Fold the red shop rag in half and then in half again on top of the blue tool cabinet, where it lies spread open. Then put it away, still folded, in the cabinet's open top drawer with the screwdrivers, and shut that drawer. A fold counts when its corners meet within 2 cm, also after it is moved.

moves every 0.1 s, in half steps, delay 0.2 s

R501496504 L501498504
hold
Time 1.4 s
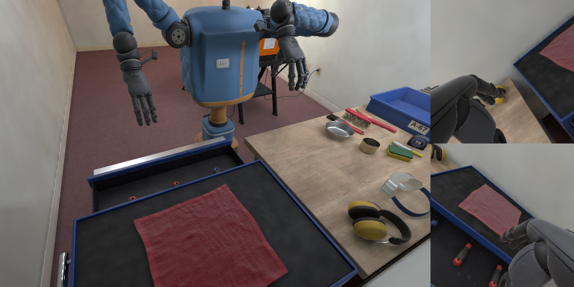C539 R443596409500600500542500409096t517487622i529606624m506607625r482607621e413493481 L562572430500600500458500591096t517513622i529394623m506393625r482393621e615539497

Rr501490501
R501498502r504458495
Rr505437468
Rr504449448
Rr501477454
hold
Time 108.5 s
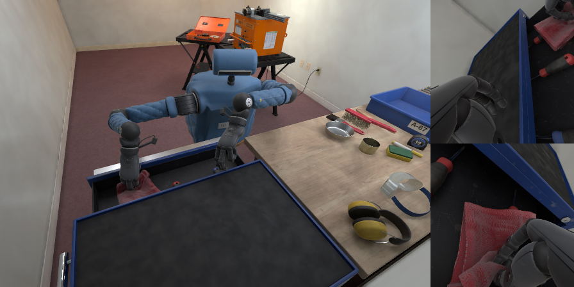C539 R423669389483597515511517402004t512534624i524554625m506556624r486543557e388642468 L516636391516597479558508581060t517492624i527415625m506415624r487460567e583603469

hold
R499502504
hold
hold
L501496502
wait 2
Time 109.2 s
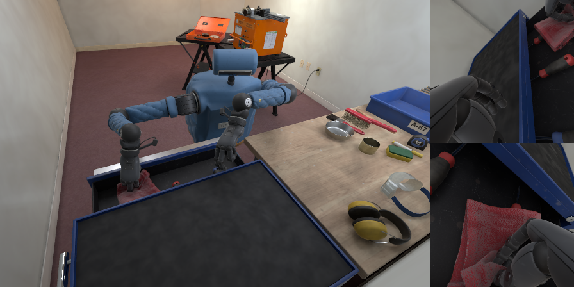C539 R423669389482597518511520403004t512534624i524554624m506556624r486543557e388640466 L516636391516597479558508581060t517492624i527415625m506415624r487460567e582603469

R499494506507500504500
R496484509515500507500
R496476509519500508500
R496472507519500508500m500491496
R499478504513500507500t506515495i500497498m500497498r500499502
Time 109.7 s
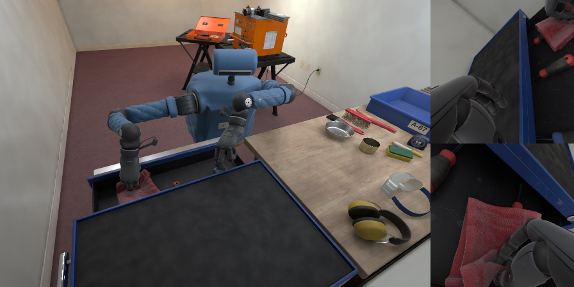C539 R423668389479595523510526404004t512534624i524554624m506556624r486543557e389639464 L515636391516597479558508581060t517492624i527415625m506415624r487460567e582603469

R502488500507498504500t505499499i501509500m500507500r500499505
R505494497507488497500t504489499i502517500m500515500r500497507
R507494496508480492500t504486500i502516500m500514501r500498507
R505488495504484493500t502486500i501512500m500511501r500499505
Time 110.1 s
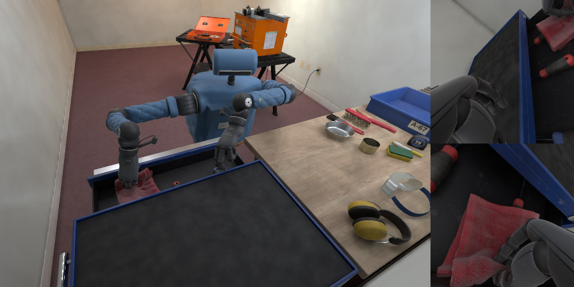C539 R422664390475591532510536407007t514534624i524557625m506559624r487542559e391636458 L515636391516597479558508581060t517492624i527415625m506415624r487460567e582603469

R503480497497494497500t500494500i500504500m500504500r500500503
R504468501487500495500t500499500m500501500
R507460504478500491500i500499500m500499500
R514458503471498491500i500499500
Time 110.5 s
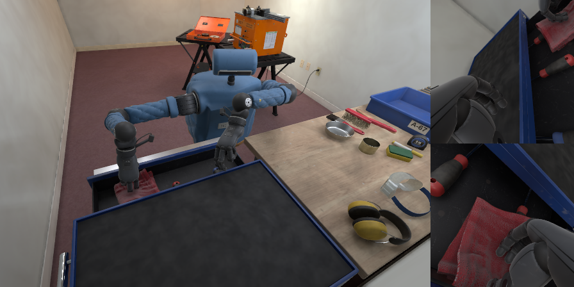C539 R423662389475591532521537410037t517520623i526574625m506573625r487540566e391635457 L515636391516597479558508581060t517492624i527415625m506415624r487460567e582603469

R519460504468498495500
R528468504470498497500
R530478503471498500500
R528488502475500500500
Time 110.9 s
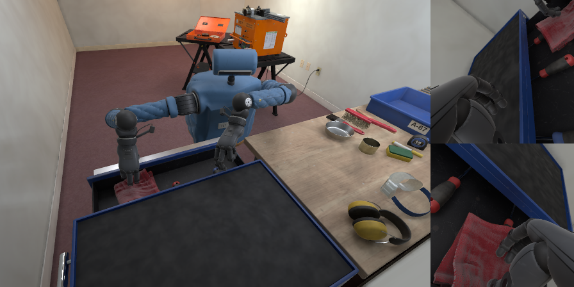C539 R426654388480598510524514404035t517521623i526572625m506572625r487540566e389638463 L515636391516597479558508581060t517492624i527415625m506415624r487460567e582603469

R522494503481500502500e501512506
R512496503
R505496503
hold
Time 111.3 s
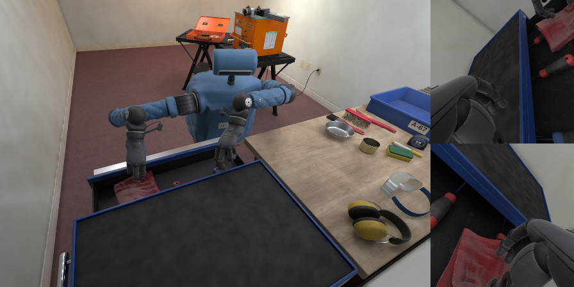C539 R432652387479598493524498403035t517521623i526572625m506572625r487540566e388640465 L515636391516597479558508581060t517492624i527415625m506415624r487460567e582603469

hold
R494492509501494496500t499502500i500498500m500497500
R488484518505490489500t499504500i500495500m500495500
R479476528508484483500t500504500m500495500
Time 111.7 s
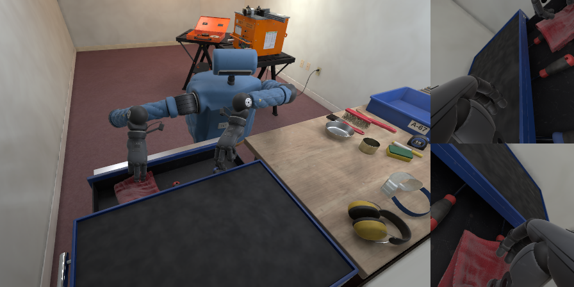C539 R432651388481598493526499403034t517521623i526572625m506572625r487540566e388640466 L515636391516597479558508581060t517492624i527415625m506415624r487460567e582603469

R471474536509480479500t500504500i500495500m500495500
R460476550509482479500t500504500i500495500m500495500
R450480564508484483500t500504500i500495500m500495500e495532538
R442488573504490491500t500504500i500495500m500495500e499540539
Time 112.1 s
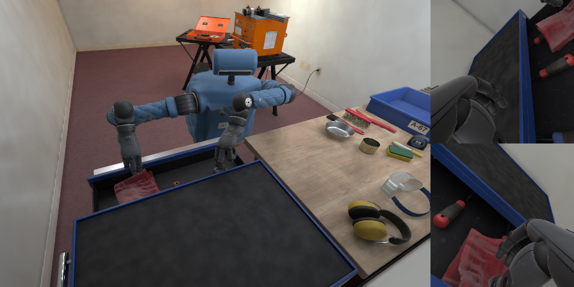C539 R425647396496600498538500408023t517526623i525566625m506565625r487540566e387645472 L515636391516597479558508581060t517492624i527415625m506415624r487460567e582603469

R435498575t500504500i500495500m500495500e498534555
R438506572t500504500i500495500m500495500e497522567
R444514565500500500500t500504500i500495500m500494500e497510575
R455530551498500500500t500504500i500495500m500494500
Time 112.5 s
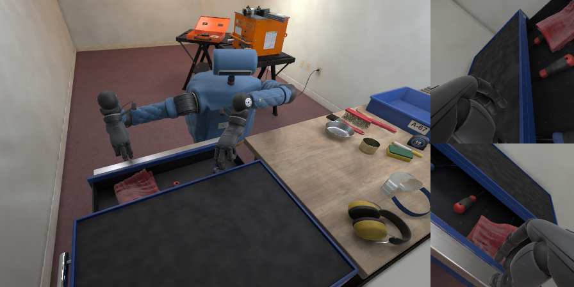C539 R412647412500600499542499409012t517531623i525560625m506559625r487540566e386653485 L515636391516597479558508581060t517492624i527415625m506415624r487460567e582603469

R469548536496500499500t500504500i500495500m500494500
R487552520495500497500t500504500i499495500 L501496502
R498548510493500496500t500505500
R502542500493500496500t500505500
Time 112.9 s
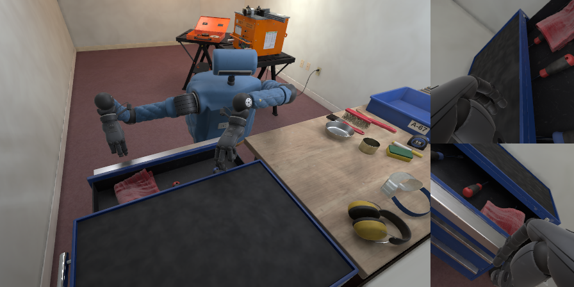C539 R405655419501600497543497410002t517535624i524554625m506553625r487540566e388657497 L516636391516597479558508581060t517492624i527415625m506415624r487460567e582603469

R503534497494500499500t500505500e511524513
R503518497t500501499i500498499m500499499e507520504
Rt501507497i500495498m500496498r500500499
Rt502514495i499492497m500493497r500500497
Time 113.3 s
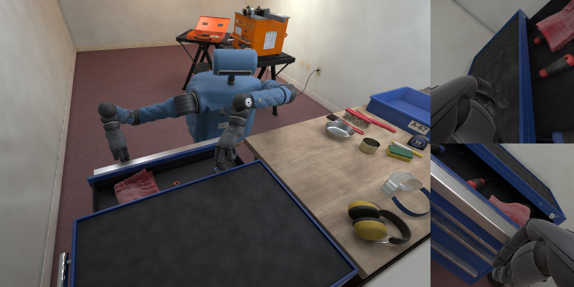C539 R405664419503600492543492410000t517540624i524552625m506551625r487540566e391664503 L515636391516597479558508581060t517492624i527415625m506415624r487460567e582603469

Rt502515495i499492497m500494497
R502496500499500498500t501506499i500496499m500499499r500500497
R507494487495500497500t500501500i500498499m500501500r500500497
R514494475491500496500t500501499i500498499r500500497
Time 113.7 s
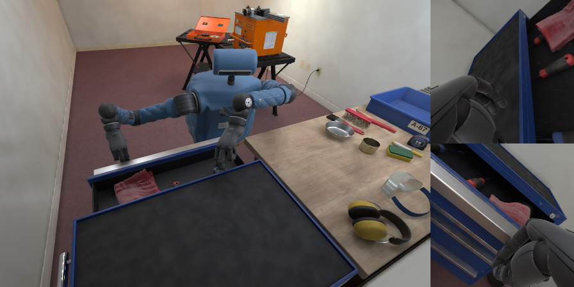C539 R405664418504600492542491410000t517542623i524552625m506549624r487540563e391665503 L515636391516597479558508581060t517492624i527415625m506415624r487460567e582603469

R519492463487500495500r500501498
R522492458487500495500
R525494454487500495500r500501500e500508473
R525496454487500493500e501508469
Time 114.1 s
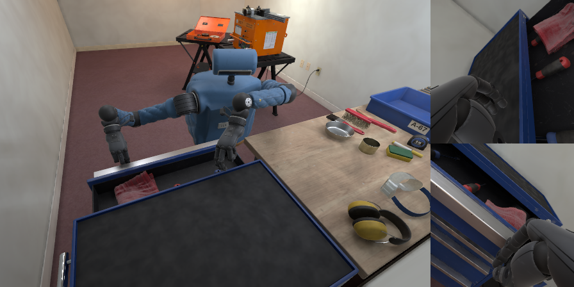C539 R409663411508598483542482411000t517540623i524551624m506548623r487541560e391666500 L516636391516597479558508581060t517492624i527415625m506415624r487460567e582603469

R526496449485500493500e500506471
R528496443483500494500e501506469
R530496439483500494500e499502467
R530498439485500493500e494488472
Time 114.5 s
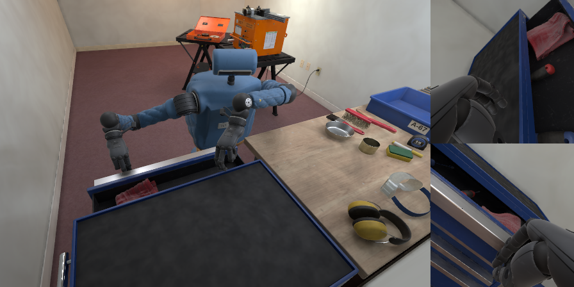C539 R414663399513595473540470414000t517540623i524551624m506548623r487541561e391668494 L515636391516597479558508581060t517492624i527415625m506415624r487460567e582603469

R532496440485500493500e489476475
R530498441485500494500
R530498443487500495500
R527498447489500495500
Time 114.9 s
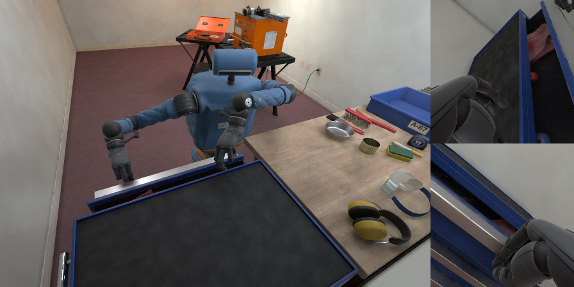C539 R421663385517591462538458418000t517540623i524551624m506548623r487541561e390664489 L515636391516597479558508581060t517492624i527415625m506415624r487460567e582603469

R522496460493500496500
R515496473494500499500e494478482
R513496478496500499500e493476486
R513496480496500499500
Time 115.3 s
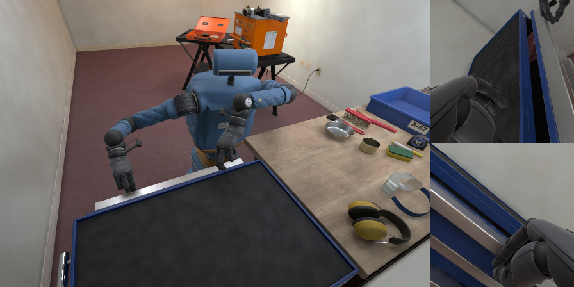C539 R426663374520588457537452420000t517540623i524551624m506549623r487541561e389661483 L516636391516597479558508581060t517492624i527415625m506415624r487460567e582603469

R513498478496500499500
R511496480
R507496489
hold
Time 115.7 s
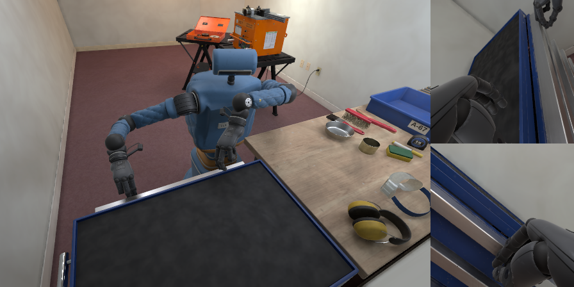C539 R428663369521587455537450421000t517540623i524551624m506549624r487541561e388658480 L516636391516597479558508581060t517492624i527415625m506415624r487460567e582603469

hold
hold
hold
hold
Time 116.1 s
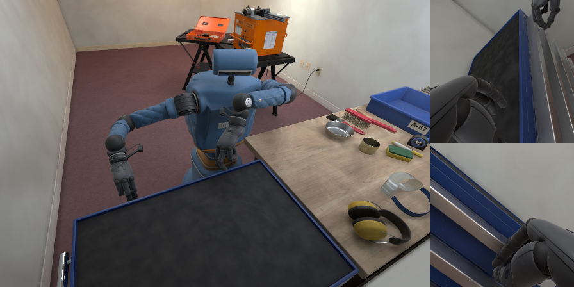C539 R428663369521587455537451421000t516540623i524551624m506550624r487541561e388657479 L516636391516597479558508581060t517492624i527415625m506415624r487460567e582603469

R493492521t501503500 L514486509
R485486540t500495501i501507501m500508501r500500502 L528476519
R481472549t500480502i502521502m500524502r500499504e503520530 L544464531e544478514
R481458545t500469501i503529501m500533501r500499505 L557456540e557472521
R485444538t500474500i502521500m500525500r500499504 L562454543e561468528
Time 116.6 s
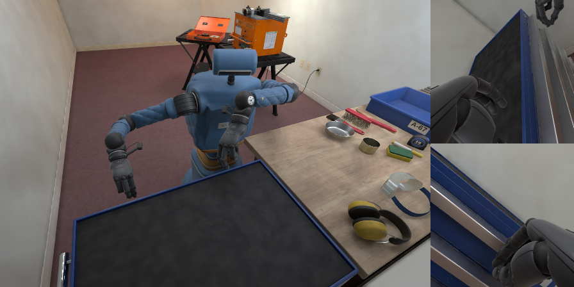C539 R427662373521587455537450421000t517540623i524553625m506551624r487541561e388659483 L518634392516597479558508581060t517492624i527415625m506415624r487460567e586602470

R489432528500500498500i501515499m500514499 L560456543e557472530
R493422521i501507499r500500501 L556458544e553478529
R495420513 L552466541
R498430508 L542472532
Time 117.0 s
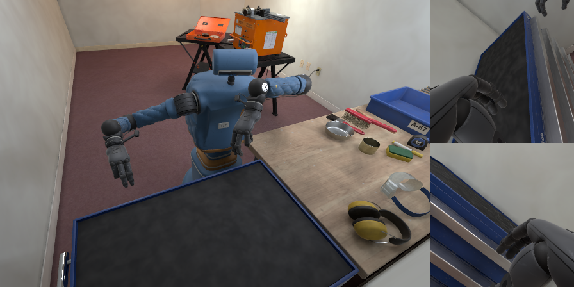C539 R423651381521587455536450421055t517510624i527580626m506583625r487540566e389660485 L531624401515596479558509581060t517492624i527415625m506415624r487460567e600594477

R501450504 L527482525
R500474502 L513490513
R501490502
hold
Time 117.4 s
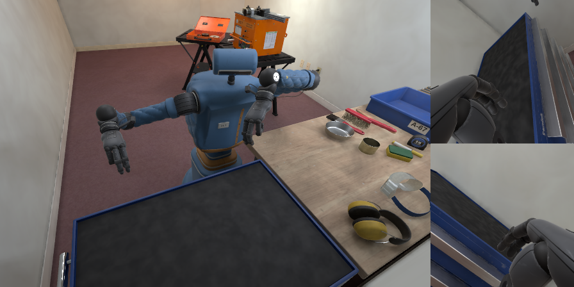C539 R422636383521587455536450421060t516508624i527585625m506585625r487540567e387654480 L540619408515597479558509581060t517492624i527415625m506415624r487460567e609592482

hold
hold
hold
hold
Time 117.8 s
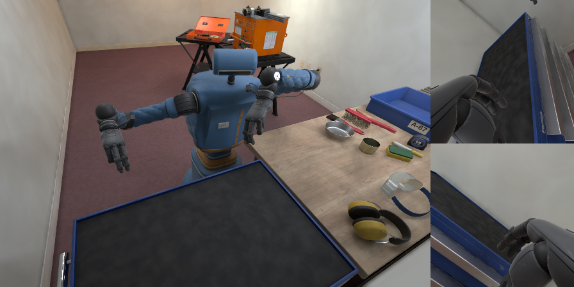C539 R422636383521587455536450421060t516508624i527585625m506585625r487540567e387654480 L541619408515597479558508581060t517492624i527415625m506415624r487460567e609592482

hold
hold
hold
hold
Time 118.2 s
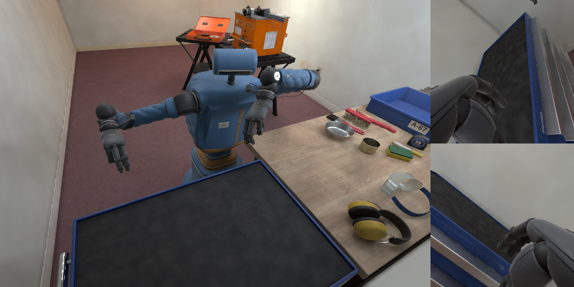C539 R422636383521587455536450421060t516508624i527585625m506585625r487540567e387654480 L541619408516597479558508581060t517492624i527415625m506415624r487460567e609592482

hold
hold
hold
hold
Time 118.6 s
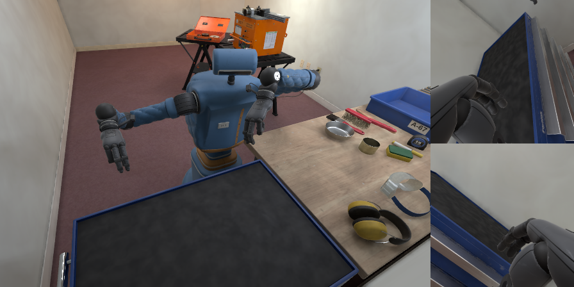C539 R422636383521587455536450421060t516508624i527585625m506585625r487540567e387654480 L541619408516597479558508581060t517492624i527415625m506415624r487460567e609592482

done
